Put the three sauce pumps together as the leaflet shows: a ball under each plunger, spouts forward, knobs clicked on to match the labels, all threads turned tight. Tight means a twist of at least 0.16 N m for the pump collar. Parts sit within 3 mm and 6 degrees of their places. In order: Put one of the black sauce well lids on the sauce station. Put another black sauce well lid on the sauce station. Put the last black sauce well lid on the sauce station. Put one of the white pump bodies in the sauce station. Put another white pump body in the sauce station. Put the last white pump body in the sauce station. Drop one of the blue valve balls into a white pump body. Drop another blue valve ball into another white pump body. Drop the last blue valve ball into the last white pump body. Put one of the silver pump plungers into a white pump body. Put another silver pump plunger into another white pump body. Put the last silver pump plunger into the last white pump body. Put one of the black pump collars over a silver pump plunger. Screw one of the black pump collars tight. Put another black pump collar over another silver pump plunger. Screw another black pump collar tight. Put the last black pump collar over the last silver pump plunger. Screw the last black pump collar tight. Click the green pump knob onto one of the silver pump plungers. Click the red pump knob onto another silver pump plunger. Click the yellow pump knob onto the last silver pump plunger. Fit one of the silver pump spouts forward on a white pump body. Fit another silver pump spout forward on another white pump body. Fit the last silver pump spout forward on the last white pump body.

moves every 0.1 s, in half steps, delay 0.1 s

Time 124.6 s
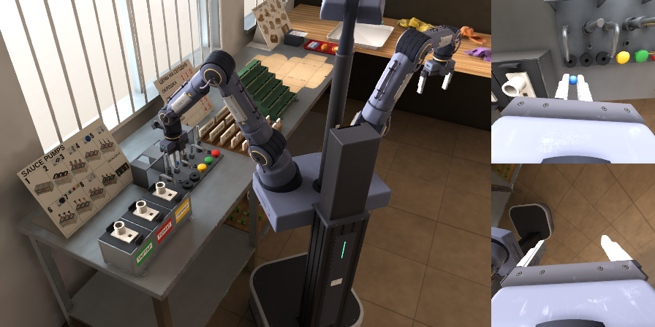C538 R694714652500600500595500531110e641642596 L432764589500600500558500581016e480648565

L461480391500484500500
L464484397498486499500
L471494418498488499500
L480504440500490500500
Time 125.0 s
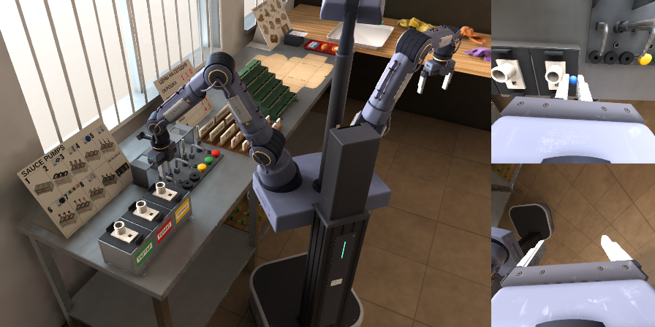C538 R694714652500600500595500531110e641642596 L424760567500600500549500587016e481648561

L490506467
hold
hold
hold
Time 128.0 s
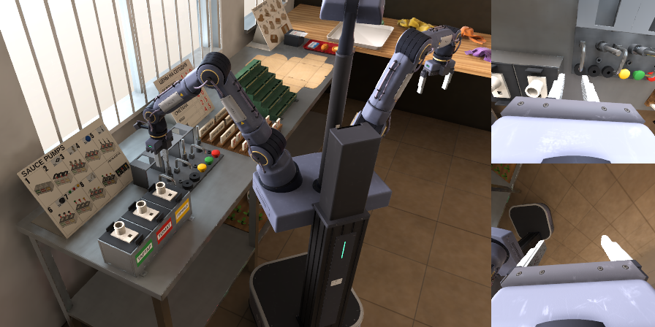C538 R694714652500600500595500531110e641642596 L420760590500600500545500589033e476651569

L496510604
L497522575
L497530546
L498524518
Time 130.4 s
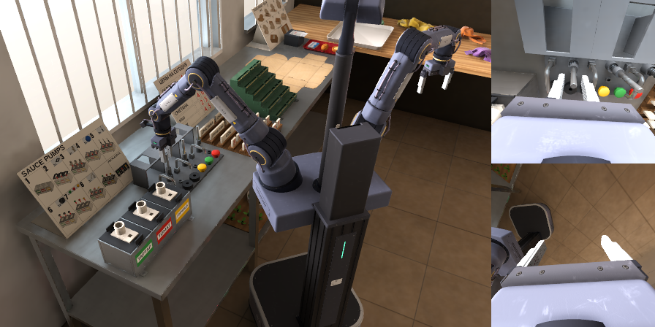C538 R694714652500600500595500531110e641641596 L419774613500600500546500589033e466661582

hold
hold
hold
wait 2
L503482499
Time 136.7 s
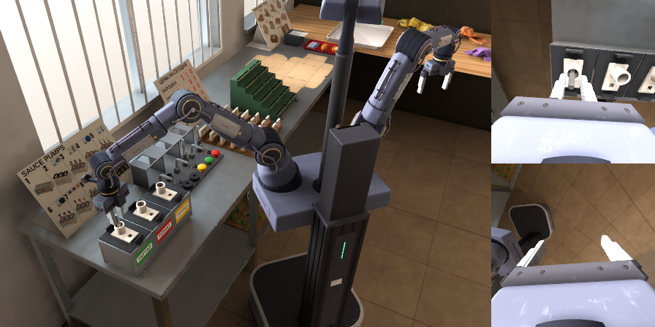C538 R694714652500600500595500531110e641641596 L395758508500600501546499589027e456671547

L502434507
L507412522
L515414548
L524438578
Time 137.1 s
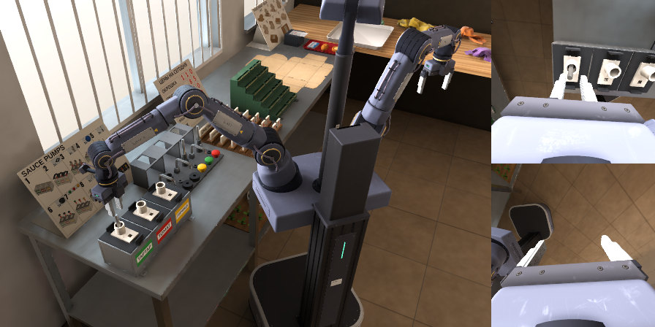C538 R694714652500600500595500531110e641641596 L395744511500600500546500589027e461664550

L529470601500500500504
L532494609
L532512609
L532518609
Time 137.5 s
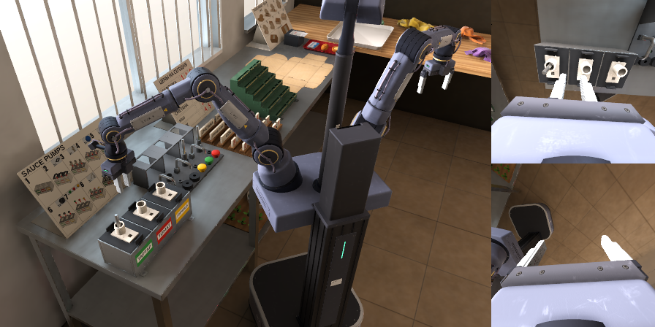C538 R694714652500600500595500531110e641641596 L400739528499600500546500589027e470655556

L532522610
L532522610
L532522610
L532522610
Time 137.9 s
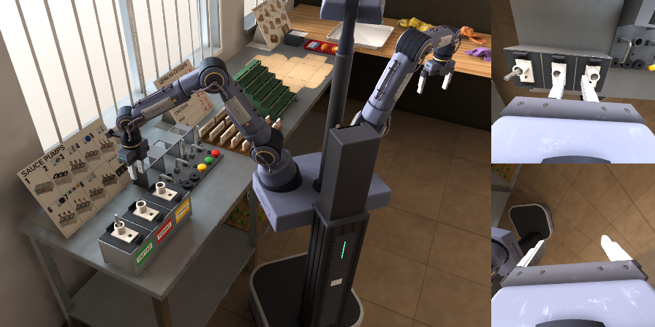C538 R694714652500600500595500531110e641641596 L407743551500600500546500589031e477650560

L532522610
L530522608
L531522612
L532522610
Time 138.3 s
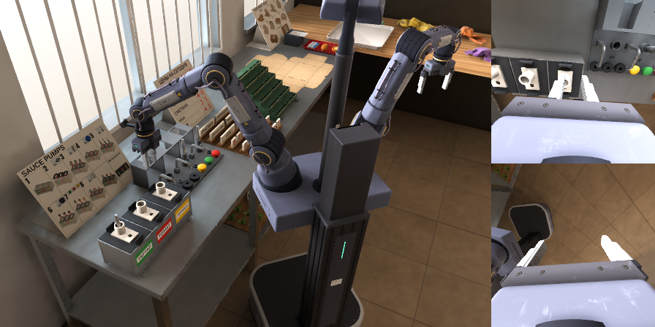C538 R694714652500600500595500531110e641641596 L414749576500600500546500589031e479649563

L532522609
L530522608
L530522608
L530522608
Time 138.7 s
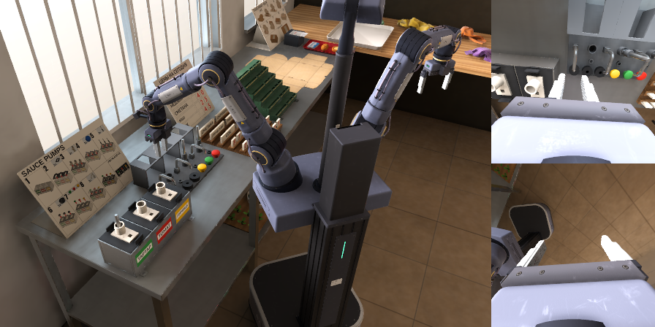C538 R694714652500600500595500531110e641641596 L420753596500600500546500589031e478650568

L532522610
L532522610e479522548
L532522609
L531524606
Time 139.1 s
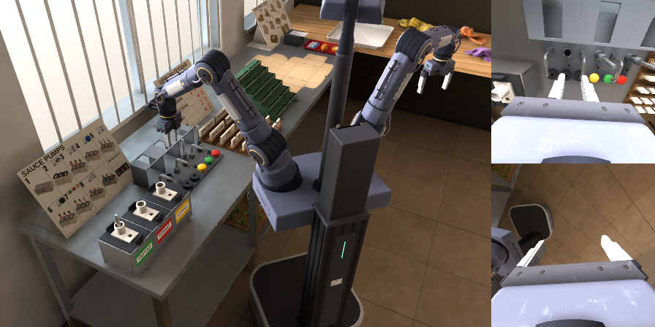C538 R694714652500600500595500531110e641641596 L426757619500600500546500589031e474653577

L526524591
L520528570
L512522538
hold
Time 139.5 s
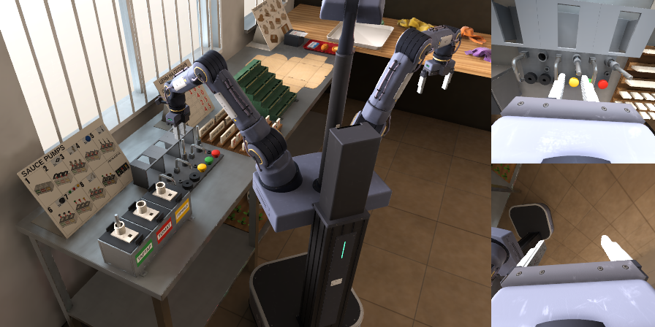C538 R694714652500600500595500531110e641641596 L432763638500600500546500589031e471658588

L502502501
hold
hold
L499498497
hold
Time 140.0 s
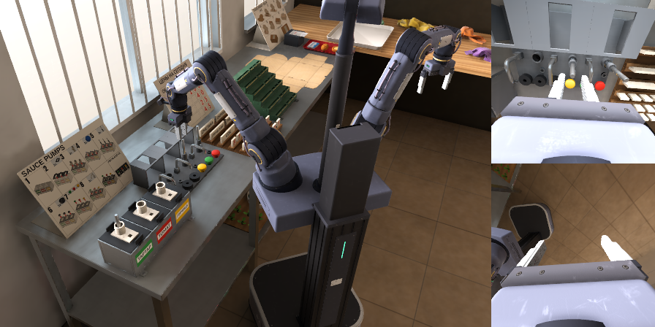C538 R694714652500600500595500531110e641641596 L433765640500600500546500589031e471659590

L498496495
hold
hold
hold
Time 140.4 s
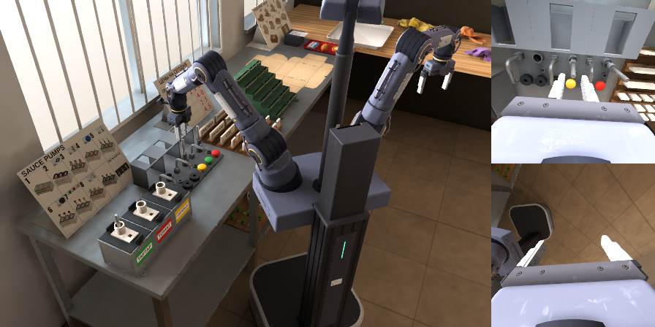C538 R694714652500600500595500531110e641641596 L432764640500600500546500589031e471659590

L501520498
L503540497
L503550497
L503546499500498500500
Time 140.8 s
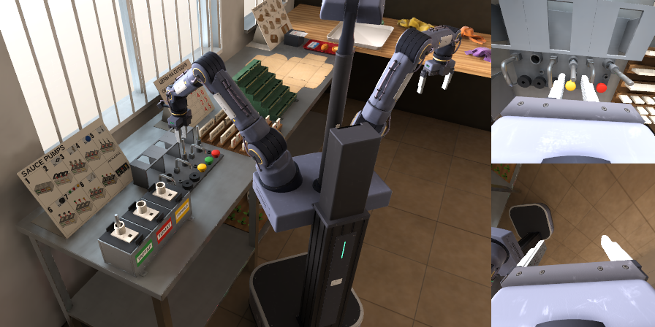C538 R694714652500600500595500531110e641641596 L432770640500600500546500589031e470661591

L501528498
hold
hold
L501498498500500500468
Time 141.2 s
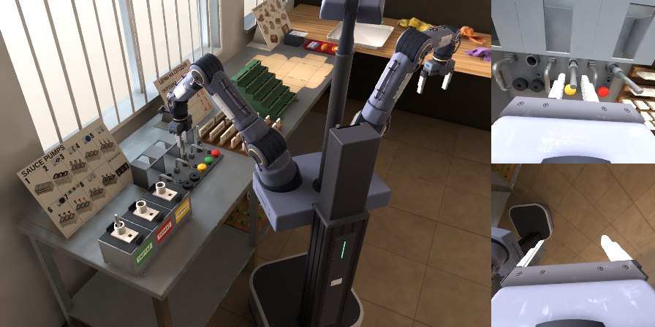C538 R694714652500600500595500531110e641641596 L433775640500600500545500589031e468663594

hold
hold
hold
hold
hold
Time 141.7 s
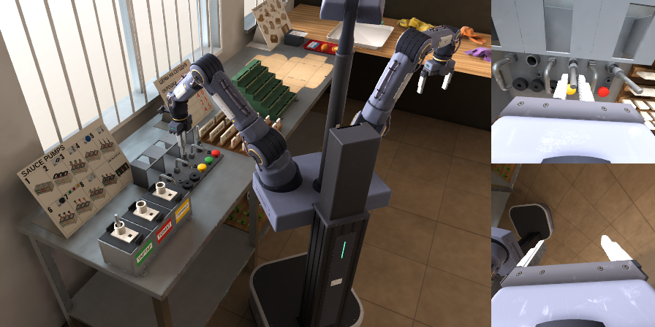C538 R694714652500600500595500531110e641641596 L433775640500600500545500589013e468663594

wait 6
L503500499
hold
hold
hold
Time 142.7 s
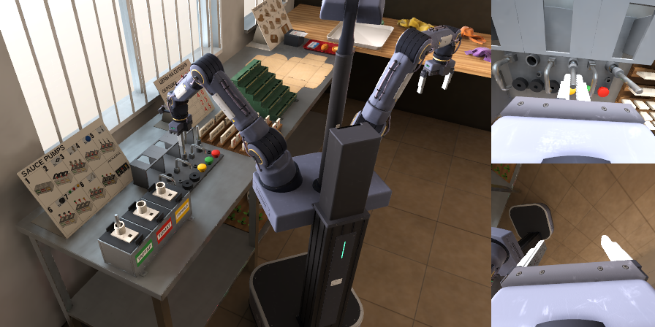C538 R694714652500600500595500531110e641641596 L433775640500600500545500589011e468663594

L503482499
L501462498
L499438496
L495424490
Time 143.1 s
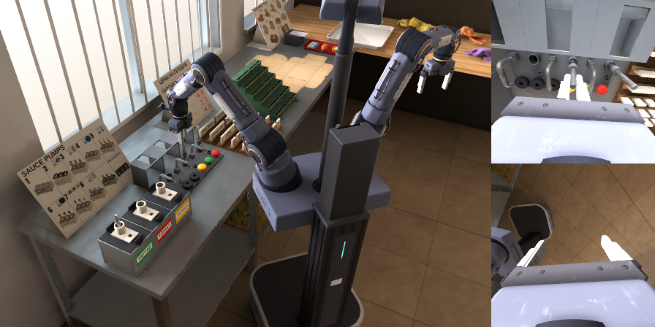C538 R694714652500600500595500531110e641641596 L433770640500600500545500589011e469662592

L481412474
L465414454
L451426434
L441444420
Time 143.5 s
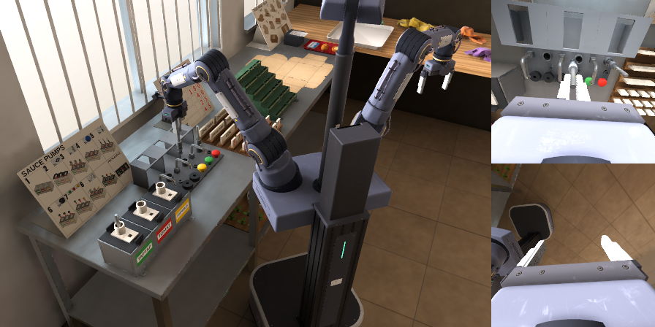C538 R694714652500600500595500531110e641641596 L428753633500600500545500589011e473656585

L435462414
L434472409
L438478404
L443478402
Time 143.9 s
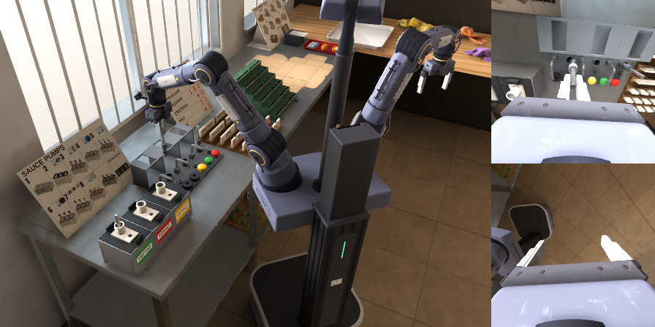C538 R694714652500600500595500531110e641641596 L415746616500600500545500589011e473654576

L451480398
L459480397
L468478391
L475478388
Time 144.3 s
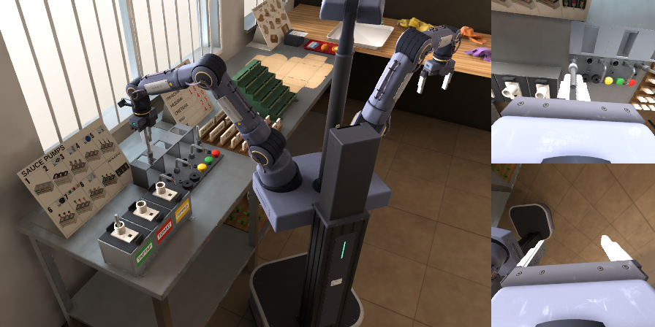C538 R694714652500600500595500531110e641641596 L405742595500600500545500589011e472653570

L485478389
L494478388
L503478387
L511480388
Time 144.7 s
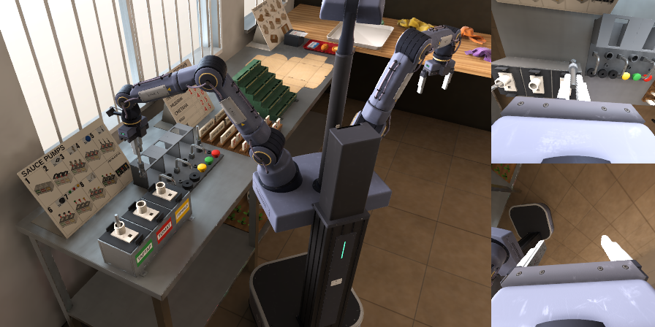C538 R694714652500600500595500531110e641641596 L402737572500600500545500589011e474652564

L519480390
L524480388
L525480390
L523484396
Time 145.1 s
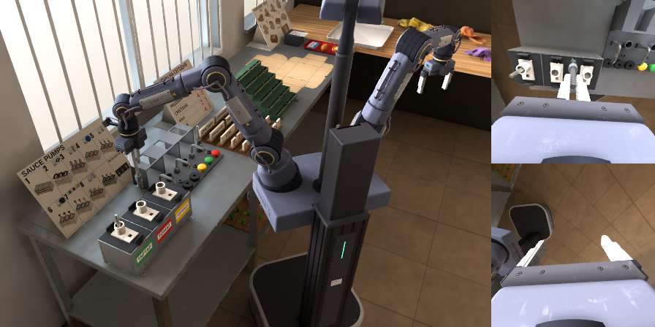C538 R694714652500600500595500531110e641641596 L405733549500600500545500589011e478649559

L519494415
L515506439
L509508469
hold
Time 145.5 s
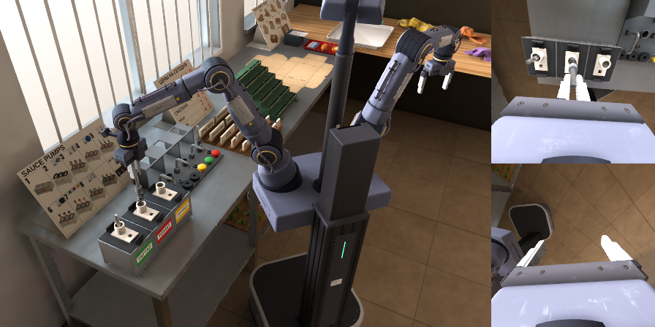C538 R694714652500600500595500531110e641641596 L409733534500600500545500589011e479649557

hold
hold
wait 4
L499512502
L497526501
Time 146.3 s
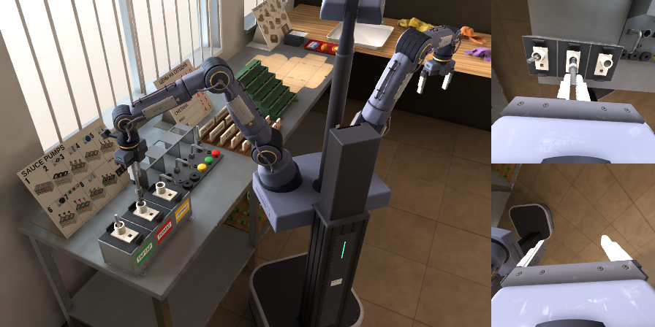C538 R694714652500600500595500531110e641641596 L409733533500600500545500589011e479649557

L497538501
L500542500
L500556500
L500568500
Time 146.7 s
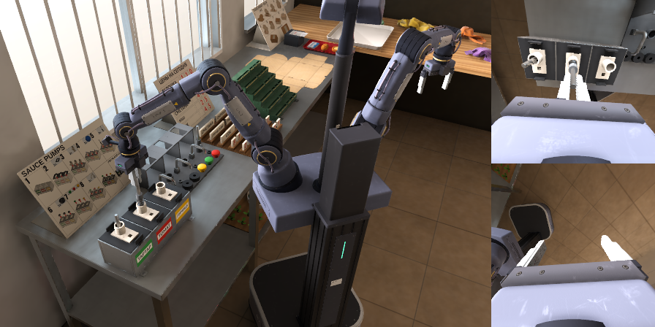C538 R694714652500600500595500531110e641641596 L408741534500600500545500589011e476651557

L500570500
L503562499
L503550499
L502534501
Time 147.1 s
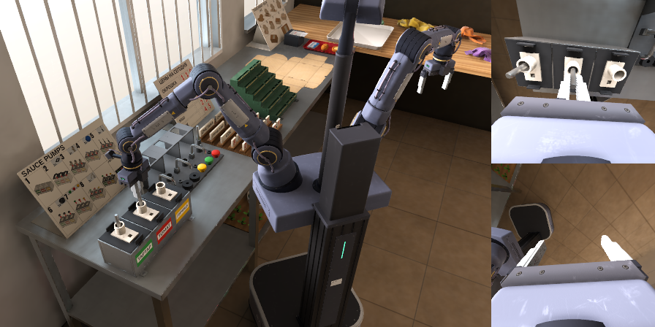C538 R694714652500600500595500531110e641641596 L408755534500600500545500589011e471655557

L500516500
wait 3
L502502501500500500517
hold
hold
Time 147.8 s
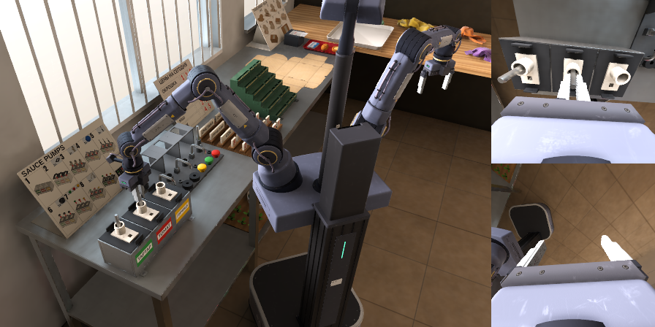C538 R694714652500600500595500531110e641641596 L408758534500600500545500589011e469656557

hold
hold
L501498498
L501486498
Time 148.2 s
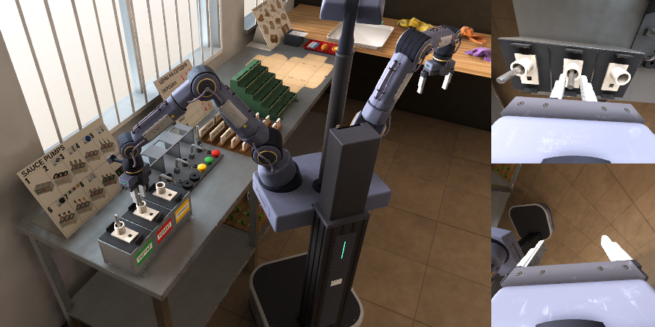C538 R694714652500600500595500531110e641641596 L408759534500600500545500589028e469656557

L501464498
L502436507
L507412522
L515412549
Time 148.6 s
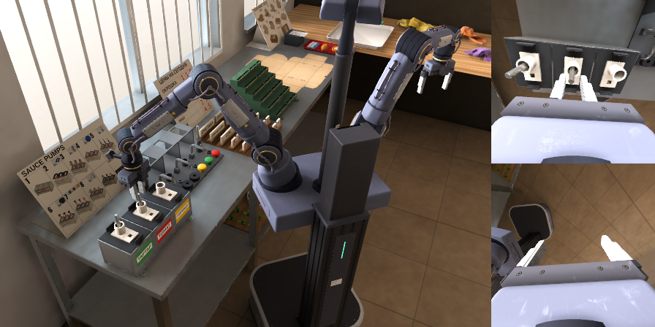C538 R694714652500600500595500531110e641641596 L408752534500600500545500589028e472654557

L522438577
L527472598500500500504
L532496610
L533512613
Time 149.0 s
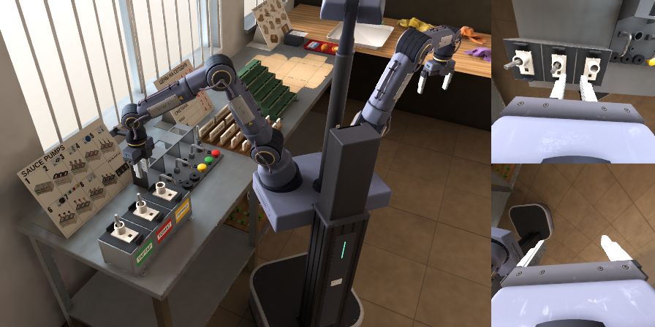C538 R694714652500600500595500531110e641641596 L412739548499600500545500589028e483647558

L531520612
L530522608
L530522608
L532522610
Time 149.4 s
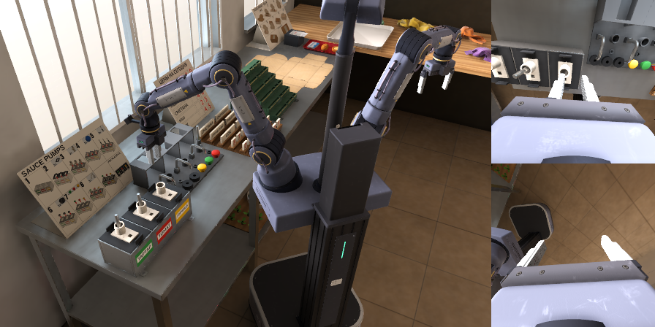C538 R694714652500600500595500531110e641641596 L419742571499600500545501589032e486645559

L531522612
L532522610
L531522612
L530522608e471516530
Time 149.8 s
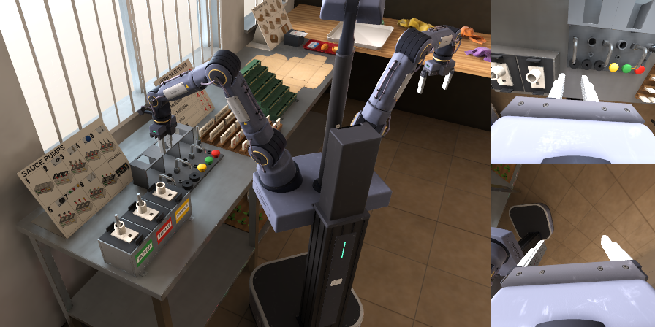C538 R694714652500600500595500531110e641641596 L425747594499600500545501589032e484647562

L530522610
L530522608
L532522610
L530522608
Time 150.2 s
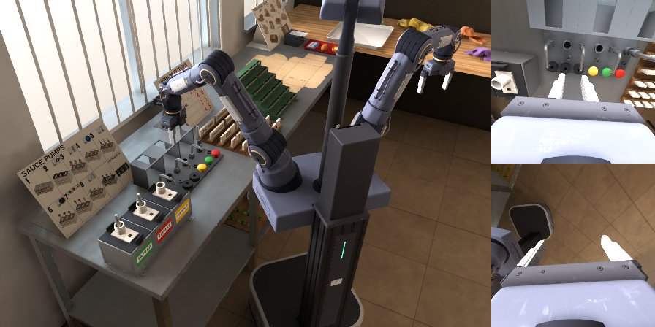C538 R694714652500600500595500531110e641642596 L432752617500600499545501589032e478650570

L531522612
L530522610
L532522610
L531522606
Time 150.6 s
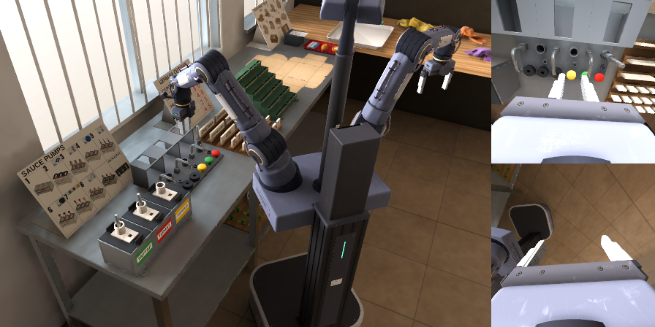C538 R694714652500600500595500531110e641642596 L438757640500600499545501589032e473656584

L531522606
L526524591
L521526569
L510522537
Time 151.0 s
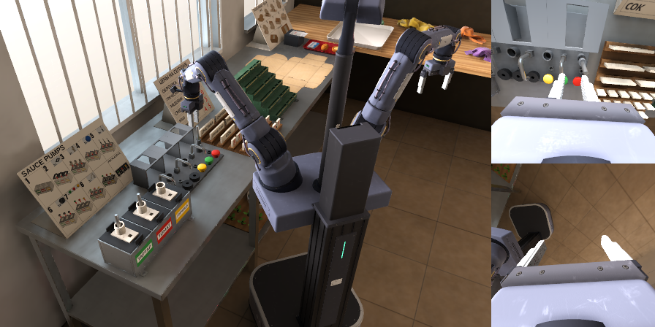C538 R694714652500600500595500531110e641642596 L445762662500600499545501589032e472664600

L506512515
hold
hold
hold
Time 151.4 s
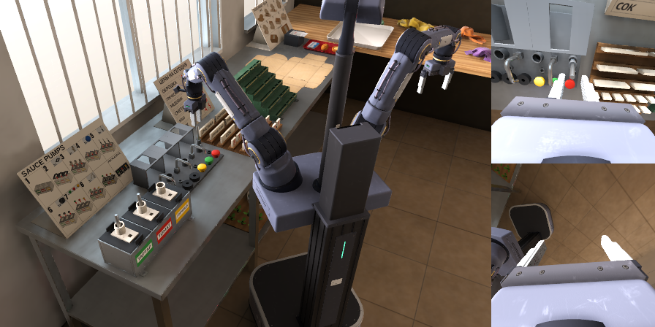C538 R694714652500600500595500531110e641641596 L446765667500600500545500589032e472667604

hold
L499498497
L499498496
L499498496
hold
L499498497
hold
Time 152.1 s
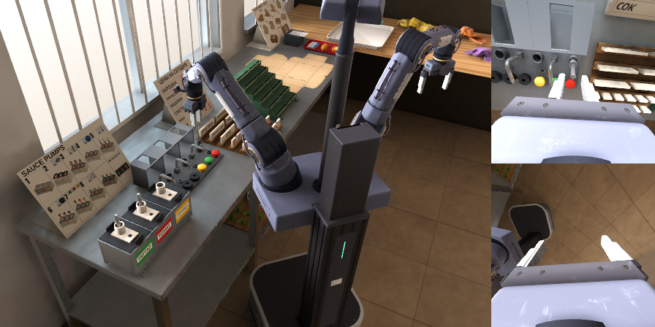C538 R694714652500600500595500531110e641642596 L446765667500600500545500589032e472666604

L501502498
L501518496501502498500
L504536495
L503546497
L503544499
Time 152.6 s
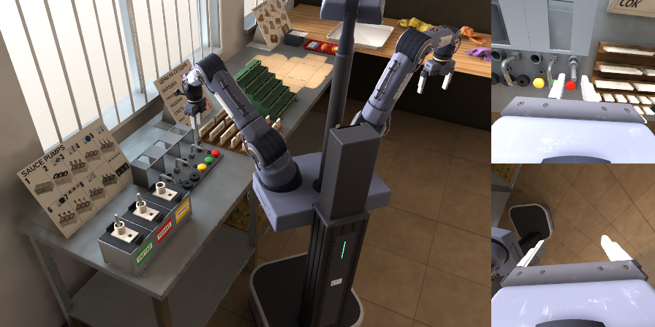C538 R694714652500600500595500531110e641642596 L446770666501600500546500589032e471668605

L501528498
hold
hold
L499498497500500500468
hold
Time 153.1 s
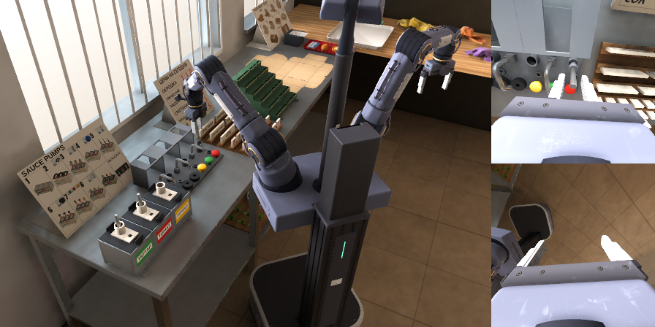C538 R694714652500600500595500531110e641642596 L446774666500600500546500589032e470670607

hold
hold
hold
hold
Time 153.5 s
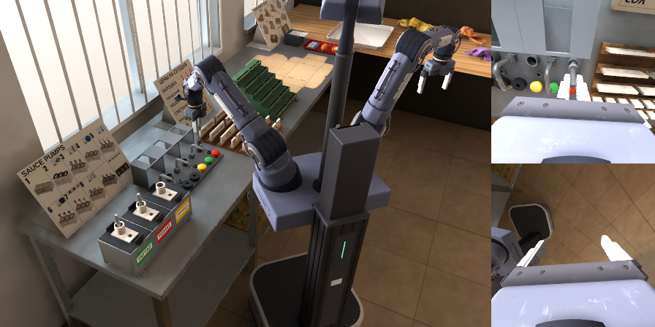C538 R694714652500600500595500531110e641642596 L446774666501600500546500589011e470670607

hold
hold
L501480498
L501458498
L499434496
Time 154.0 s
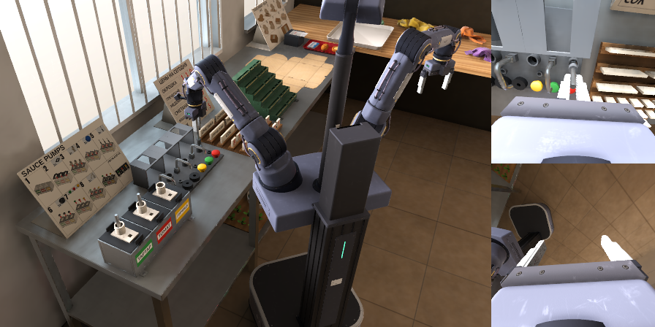C538 R694714652500600500595500531110e641642596 L446772666500600500546500589010e470670606

L498420487
L492410463
L485412438
L479424412
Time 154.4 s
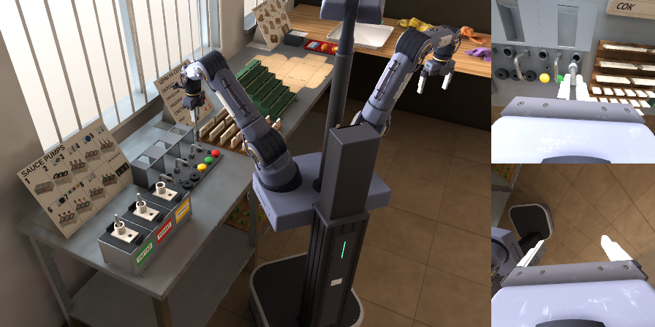C538 R694714652500600500595500531110e641642596 L445756662500600500546500589010e473663600

L478444397
L475462390
L474472385
L473476383
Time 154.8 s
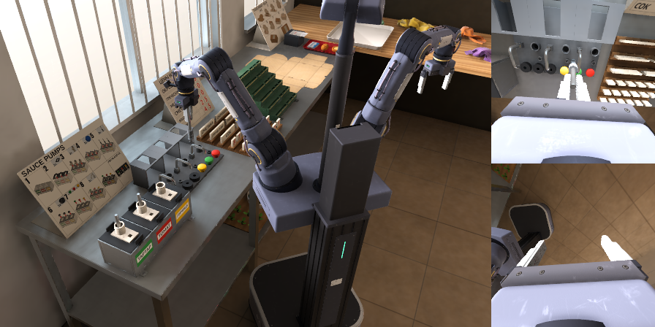C538 R694714652500600500595500531110e641642596 L440745638500600500546500589010e477652579

L475478383
L475478383
L474478385
L474478385
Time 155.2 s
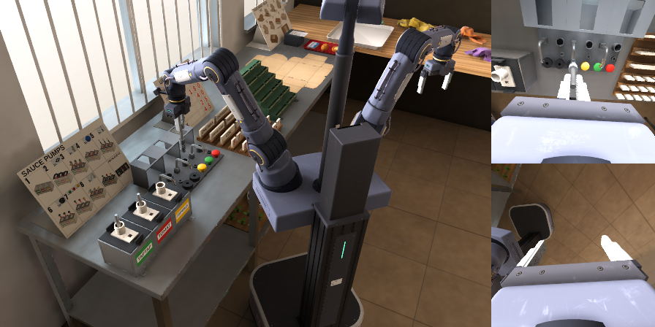C538 R694714652500600500595500531110e641642596 L434741615500600500546499589010e484647565

L475478383
L474478385
L475478388
L474478385
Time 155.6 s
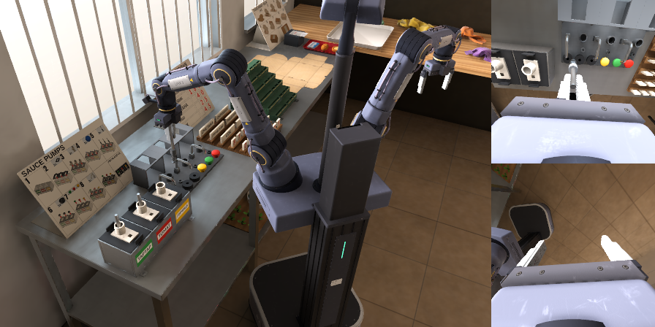C538 R694714652500600500595500531110e641642596 L429737594501600500546499589010e489644559

L473478383
L474478385
L476482392
L481492409
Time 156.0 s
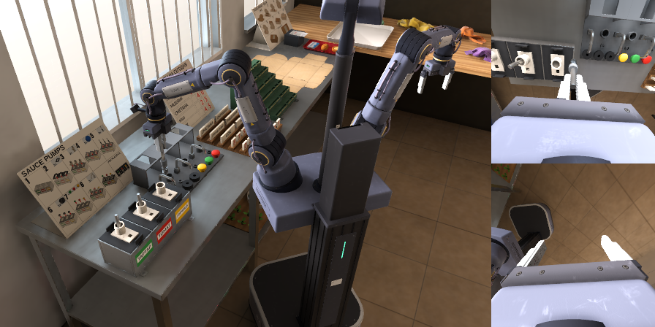C538 R694714652500600500595500531110e641642596 L424732571501600500546499589010e493643555

L485504433
L492506468
hold
hold
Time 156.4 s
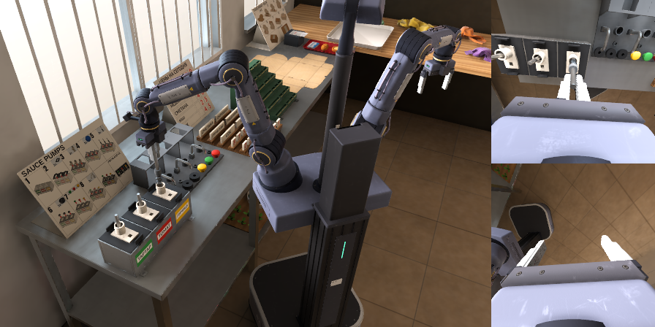C538 R694714652500600500595500531110e641642596 L421733559501600500546500589010e492643555

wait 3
L502500501
hold
hold
L500500500
hold
L500502500
L501512498
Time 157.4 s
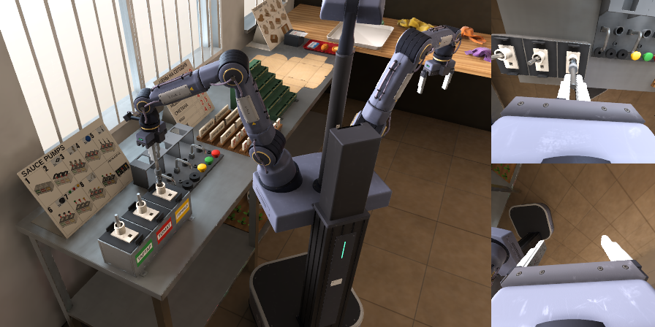C538 R694714652500600500595500531110e641642596 L421733560500600500546500589010e492643555

L501524498
L501534498
L501542498
L501556498
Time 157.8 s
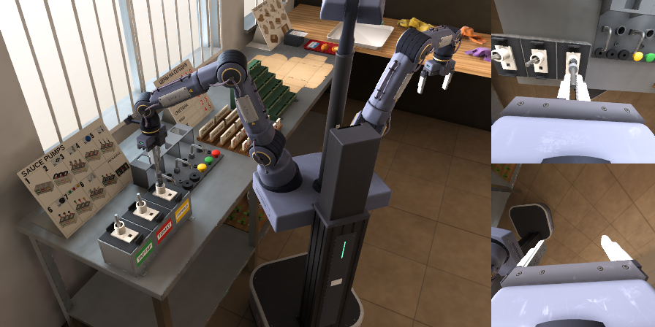C538 R694714652500600500595500531110e641642596 L421737560501600500546500589010e491644556

L503568499
L500568500
L500564500
L503550499
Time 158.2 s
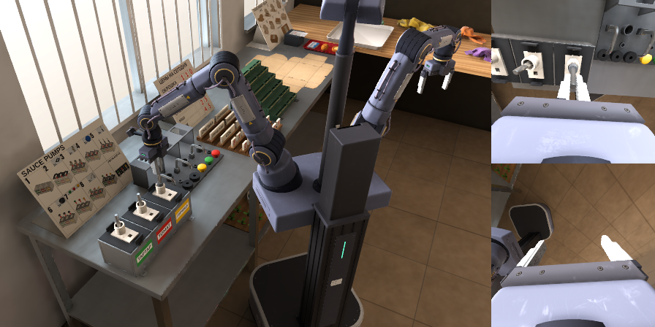C538 R694714652500600500595500531110e641642596 L421750560501600500546500589010e484646559

L503534499
L501516498500500500500
hold
hold
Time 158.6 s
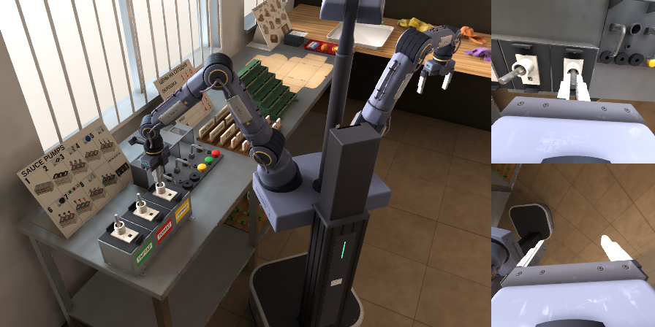C538 R694714652500600500595500531110e641641596 L421758560501600500546500589010e480648561

L500502500500500500517
hold
hold
hold
hold
